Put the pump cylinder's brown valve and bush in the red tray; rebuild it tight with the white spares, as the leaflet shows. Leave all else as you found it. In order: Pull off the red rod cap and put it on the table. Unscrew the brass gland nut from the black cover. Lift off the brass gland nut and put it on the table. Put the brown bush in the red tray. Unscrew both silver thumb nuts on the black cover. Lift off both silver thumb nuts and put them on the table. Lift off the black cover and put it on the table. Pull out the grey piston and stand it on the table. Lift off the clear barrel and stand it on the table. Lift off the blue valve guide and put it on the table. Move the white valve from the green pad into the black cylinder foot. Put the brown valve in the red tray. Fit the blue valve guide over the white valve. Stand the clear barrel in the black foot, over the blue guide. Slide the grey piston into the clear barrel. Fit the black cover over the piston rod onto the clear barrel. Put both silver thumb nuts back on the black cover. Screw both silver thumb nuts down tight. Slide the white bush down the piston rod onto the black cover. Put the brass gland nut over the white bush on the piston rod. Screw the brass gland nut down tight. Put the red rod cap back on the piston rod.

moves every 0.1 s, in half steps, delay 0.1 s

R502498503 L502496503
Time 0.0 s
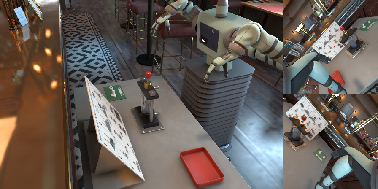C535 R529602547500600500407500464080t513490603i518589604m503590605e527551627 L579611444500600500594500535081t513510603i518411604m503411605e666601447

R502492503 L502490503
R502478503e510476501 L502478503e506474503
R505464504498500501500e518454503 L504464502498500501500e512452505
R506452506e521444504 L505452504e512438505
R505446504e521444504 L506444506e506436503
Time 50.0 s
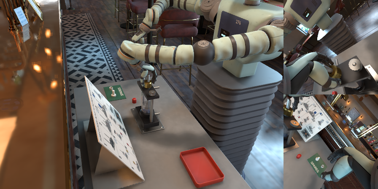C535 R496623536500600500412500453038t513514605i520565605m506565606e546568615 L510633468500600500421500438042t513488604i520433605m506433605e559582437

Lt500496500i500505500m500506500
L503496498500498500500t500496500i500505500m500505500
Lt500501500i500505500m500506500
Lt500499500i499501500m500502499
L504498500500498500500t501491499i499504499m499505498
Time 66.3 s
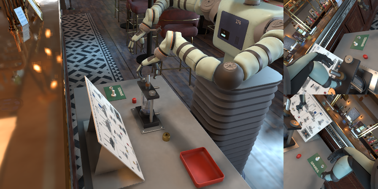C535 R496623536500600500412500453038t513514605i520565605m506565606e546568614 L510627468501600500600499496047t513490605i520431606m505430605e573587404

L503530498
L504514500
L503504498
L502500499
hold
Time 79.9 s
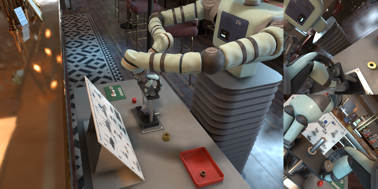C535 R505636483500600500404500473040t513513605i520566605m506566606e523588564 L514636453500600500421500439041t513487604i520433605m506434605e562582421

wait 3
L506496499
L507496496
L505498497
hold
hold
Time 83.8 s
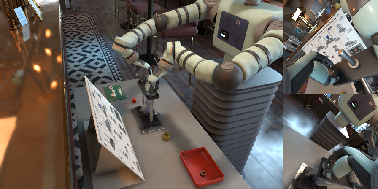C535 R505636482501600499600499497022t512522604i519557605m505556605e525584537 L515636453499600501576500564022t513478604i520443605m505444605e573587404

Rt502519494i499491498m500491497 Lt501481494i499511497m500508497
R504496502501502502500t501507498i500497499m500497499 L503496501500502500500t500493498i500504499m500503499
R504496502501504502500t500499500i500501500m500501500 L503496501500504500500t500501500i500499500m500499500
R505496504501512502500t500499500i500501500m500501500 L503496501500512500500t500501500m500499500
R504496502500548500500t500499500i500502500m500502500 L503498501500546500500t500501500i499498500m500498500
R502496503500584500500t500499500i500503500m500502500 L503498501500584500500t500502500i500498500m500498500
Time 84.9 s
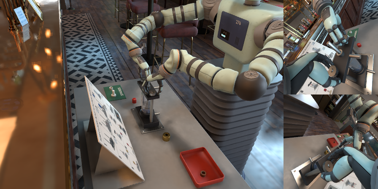C535 R505636483500600501548501412037t513514604i519564605m505564605e523587564 L515636453501600499594499467038t513486604i520435605m505436605e585587390

R503496501498604501500 L499496498503604501500
R504496500498604501500m501500500 L497496499503604501500
R504496500497602499500 L499494503503602501500
R504496500496602500500 L502496503502604499500
R502496499497604502500 L501496502502604499500
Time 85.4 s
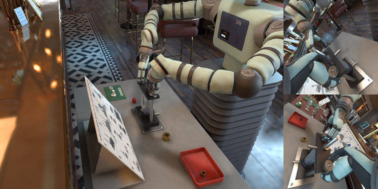C535 R505637483501600501454502411038t513514604i519564605m506564605e524581576 L515636452500600499525499403039t513486604i520435606m505435605e582587392

R502496499499604503500 L502496503502602499500
R503496498501604502500 L502496503500604500500
R502496499501604502500 L501496502500604500500
R502496499501596502500 L503496501498596501500
R503494498502558503500 L504494502498560501500
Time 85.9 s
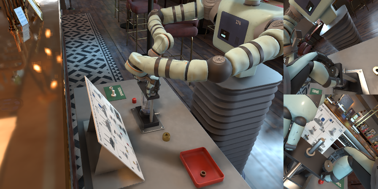C535 R505637483501600499401501489038t513514604i519564605m506564605e522584562 L515636453500600501433501425039t513486604i520435606m505435605e567586413

R504494500502520503500
hold
hold
L503498501
R503498501
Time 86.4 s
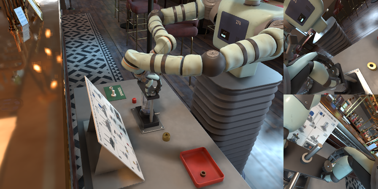C535 R505636483500600500400500507038t513514604i519564605m506564605e522583555 L515636453500600500422500438039t513486604i520435606m505435605e563584420

Rt500505500i501496500m500495500 Lt500494500i500505500m500505500
hold
Ri500496500m500495500 L503496501i500506500
R502496499t500503500i500496500m500495500 Lt500495500i500506500m500505500
R502496499500498500500t500503500i500496500m500495500 Lt500496500i500506500
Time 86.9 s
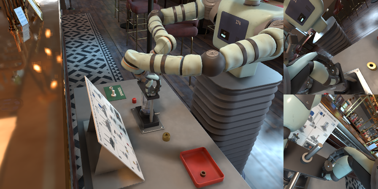C535 R505636483500600500400500507029t513518604i520560605m506559605e522583555 L514636453500600500422500438028t513481605i520441606m505440605e563584421

Rt500503500i500496500m500495500 L503498501498498501500t500501500i500504500m500505500
Rt500499500i500496500m500500499 Lt500496499i500503499m500501499
R503498501500498500500t500503500i500499500m499497499 L503496501500498500500t501489497i499506498m500504498
Rt501511498i499496499m499494498 Lt501481495i499509497m500507497
R503498501500496500500t501517496i499494498m499491497 L503498501500496500500t502481494i498510497m500508497
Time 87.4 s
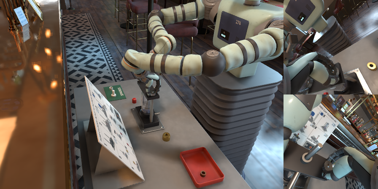C535 R505636483500600500400500505025t513519604i520557605m505557605e522583556 L514636453500600500422500437024t513479604i520443605m505443605e563584421

R503498501500472500500i499493498 L503496501500472500500
R503498501500434500500t502516496i499492498m500491497 L503496501500434500500i498510497m499508497
R503496501500408500500t502517495m500491497 L503496501500408500500t502482495
R503496501500398500500t501518495i499491498m500490497 L504496500500398500500e555514412
R503498501499396498500 L504496500501396502500
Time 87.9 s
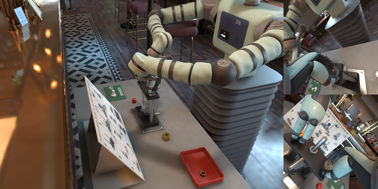C535 R505636483500600501412501453022t513521604i520557605m505556605e523585566 L514636453501600499466499406022t513478604i520444605m505443604e569587409

R503498501499396498500 L502496499501396502500
R504498502497398499500 L502496499503398501500
R503498501497398499500 L502498499503398501500
R501498502499398498500 L502496499501396502500
R501496502499398498500 L504496500501398502500
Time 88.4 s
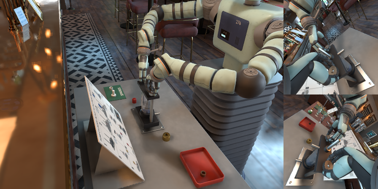C535 R505636483500600501490501401022t513522604i521557605m505556606e524581576 L515636453501600499560499420022t513478604i520443605m505443604e583585391

R501498502499398498500 L504498500501398502500
R503498501500396500500 L503498501500398500500
R503498501500396500500 L503496501498398501500
R503498501500398500500 L502496499498396501500
R503496501501398502500 L502496499498396501500
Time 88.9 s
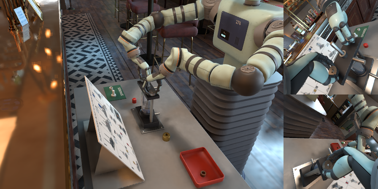C535 R505636482501600499577499436022t514522604i521557605m505556606e523586560 L515636453501600501600499504022t513477604i520443605m504443605e582584391

R503496501501396502500 L502496499498396501500
R503496501503420501500t499516495i498490497 L502496499497420502500
R503496501504464502500 L503496501496464500500
Rt499514496i498491497m501491496
R504498502501498502500t498512497i498492498m501492497
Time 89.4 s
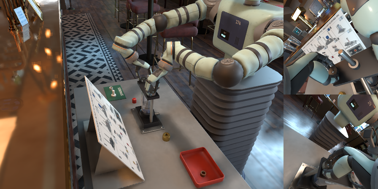C535 R505636482501600499600499496022t513522604i520557605m505556606e525583537 L515636453500600501577500564022t514478604i520443605m505443604e572584404

Rt499514496m500491497 L502496499
Rt499516495i499491497m500490496
Rt500508498i500495499m500495498 Lt500491498i499506499m500504499
R503496501501502502500t501500500i501500500m501500500 Lt500499500i500500501m500501500
R503496501501504502500t501499500i500501500m500501500 Lt500501500i500499500m500499500
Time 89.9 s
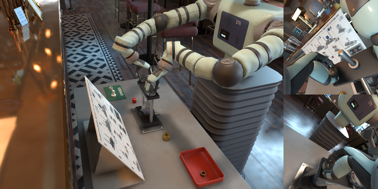C535 R505636482500600500600500497023t512521604i521557605m505556606e525583537 L514636453500600501577500564023t514479605i520443606m505443605e572584404

R501498502500504500500t500499500i499502500m500501500 L503498501500504500500t500501500i500498500m500498500
R503498501500526500500t500498500i499502500m500502500 L503498501500528500500t500501499i500498499m500497499
R504498502500566500500t500497500i499503500m500502500e492522565 L503498501500568500500t500502500i500497500m500497500
R502496503500594500500t500494500i500506500m500507499 L503498501500594500500t499507500i500495500m500494501
R502496503500602500500i500504500 L503496501500602500500t499506500m501496501
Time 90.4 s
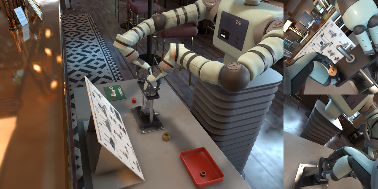C535 R505636482500600501593501463030t513517604i520561605m506560606e524585544 L514636453501600501594499534030t514482604i520439606m505440604e576585399

R504496502497604499500t500497500i500503500m500504500 L503496501500604500500t499504500
R503496501497604499500m500501500 L502496499501604502500m501499500
R501496502497604499500 L502496499503604501500m500499500
R501498502498604501500 L502496499503604501500
R503498501498604501500 L500496500503602501500t500499500
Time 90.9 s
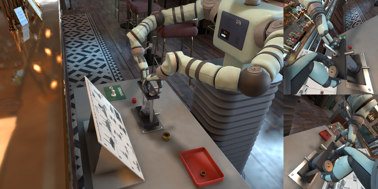C535 R505636483500600502520502402038t512514604i520565605m506565605e524588570 L515636453501600499581498441038t513487605i520436606m505436605e585583389

R504496500496602500500 L498496501503602501500
R504494500496602500500 L501496502502604499500
R503494498498604501500 L501496502502604499500
R502496499498604501500 L501496502502604499500
R502496499499604503500 L502496503502604499500
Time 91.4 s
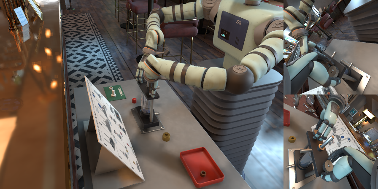C535 R505636483501600501430501429038t513514604i520565605m506565605e524585575 L514636452500600500496500400038t513486605i520436606m505435605e578586397

R502496499501604502500 L502496503500604500500
R503496501501604502500 L504498502498604501500
R503494501502580503500 L504496502497580499500
R503494498502536503500 L504494502497538499500
hold
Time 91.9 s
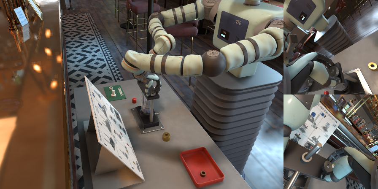C535 R505636483500600499400500505038t513514604i520565605m506565605e523587557 L514636453500600501422501437038t513486605i520436606m505435605e563584420

L504498500
hold
hold
R501498502500502500500
hold
R503496501 L504496502
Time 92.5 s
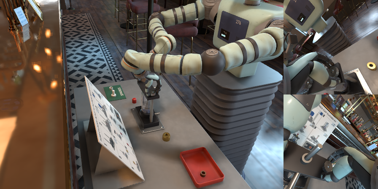C535 R505636482500600500400500507038t513514604i520565605m506565605e523587556 L514636453500600500421500438038t513486605i520436606m505435605e563583421

hold
L503498501
hold
hold
Rt500503500i500497500m500497500 Lt500497500i500504500m500503500
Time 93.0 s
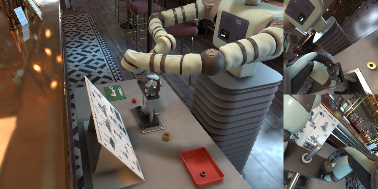C535 R505636483500600500400500507038t513514604i520565605m506565605e523587556 L514636453500600500422500438038t513486605i520436606m505435605e563583421

R503498501500498500500t500505500i500495500m500495500 Lt500495500i500506500m500505500
Rt500505500i500495500m500495500 Lt500495500i500506500m500505500
Rt500505500i500495500m500495500 Lt500495500i500507500m500505500
Rt500504500i500495500m500495500 Lt500496500i500506500m500505500
R503496501500498500500t500504500i500495500m500495500 L504496500500498500500t500496500i499502500m500505500
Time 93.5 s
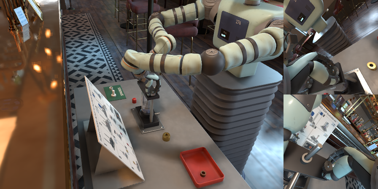C535 R505636483500600500400500506027t513519604i520559605m506559605e523587556 L514636453500600500421500438026t513481605i521443606m505442605e563583421

Rt500499500i500499500m500495500 Lt500501500m500505500
R502498499500498500500t500506499i500497499m500498499 L503496501500498500500t500493498i499506498m500503498
R503498498500496500500t501514497i499493498m500495498 L503496501500496500500t501487497i499510498m500505498
R504496500500488500500t502521494i499491497m499493496 L502498499500488500500t501484496i499510497m500505497
R503496501500454500500t502519494 L502498499498454501500t501486497e521518460
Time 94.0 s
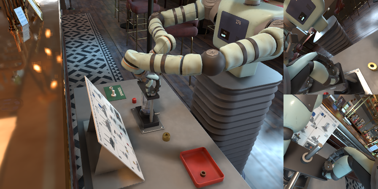C535 R505636482500600500400500502023t512521604i520557605m506556605e523587556 L514636453501600500424500435023t513480604i521444606m505444605e563583421

R503498501500418500500t502519494i499489497m500490496 L504496500498418501500t502486496m500506498
R503496501500402500500m500491497 L504496500501400502500t502484496i498510497m500507498
R503496501498398501500t501518495 L502496499503396501500t503481495i498511497
R503496501498396501500 L503496498503396501500t503481494m499508497
R503496501500396500500 L503496498501398502500
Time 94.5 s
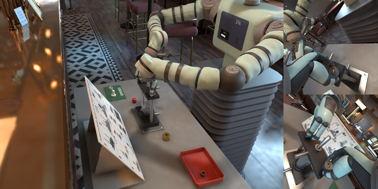C535 R505636482500600501429501429022t513522604i521556605m505556605e524588572 L514636453501600499495499400022t512479604i521445606m506444605e574589402

R503496501499398498500 L503496498501398502500
R501496502497398499500 L503496498501396502500
R501496502497398499500 L504496500501396502500
R500496500499398498500 L504496500503398501500
R502496499499396498500 L503496501503398501500e495510508
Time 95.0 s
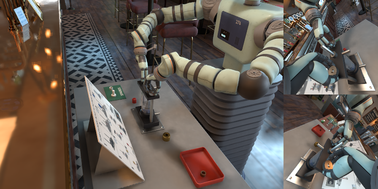C535 R505636483500600500519501402022t514522604i521557605m505556605e524585574 L515636453501600499580499440022t512478604i521444606m505443605e586585389

R503496501500396500500 L503496501501396502500
R503496501500396500500 L503496501498396501500t504483495i497513496
R503496501502398499500 L503496501498396501500
R503496501503398501500 L503496501498396501500
R504496500501404502500 L504496502498404501500
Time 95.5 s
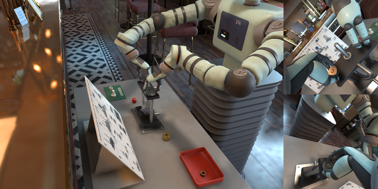C535 R505636482501600499592499461022t514522604i521557605m505556605e523586551 L514636453501600502594499533022t514479604i520444606m505444605e579588396

R503496501501440502500 L504496502497440502500
R504496502t499518495
Lt501485496i499511497m501506498
L503496501499500498500t501487497m501505498
Lt500488497i499510497
